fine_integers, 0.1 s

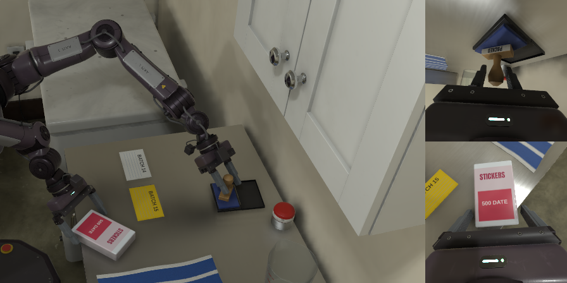R 481 36 24, 62 -2 -79, -2 -100 0, 110. L 756 341 62, 72 -19 -67, 27 96 0, 43. Camera 1123 -715 1217, -29 69 -67, 88 46 9
48101,3557,2368,29604,-317,10221,11000,75575,34114,6214,3112,22866,-1322,4301

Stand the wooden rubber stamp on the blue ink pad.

48123,3536,2384,29605,-324,10225,11000,75649,34138,6228,3105,22865,-1338,6641
